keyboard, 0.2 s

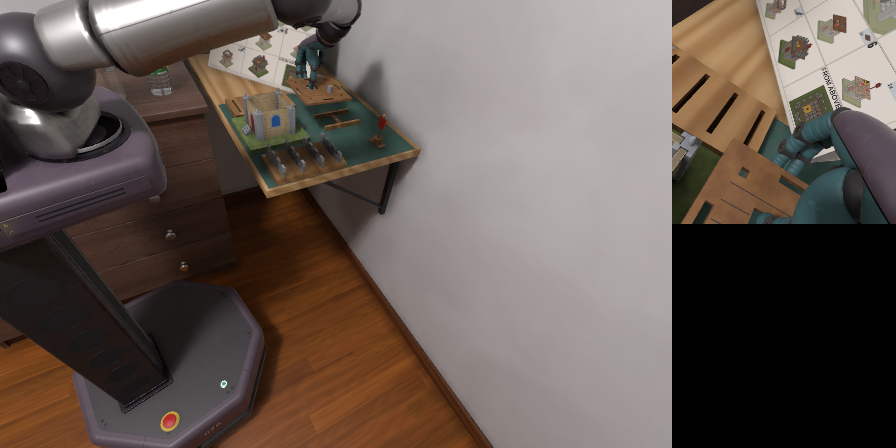R -48 389 916, -7 100 -4, -49 0 87, 37, tips 15 20 125, 23 72 126, 6 72 125, -9 40 59, -21 41 53. Base. Camera 1293, 6 73 68, 100 -9 0

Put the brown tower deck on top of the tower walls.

> a40 r6 s19 x15 little 0 1 -2
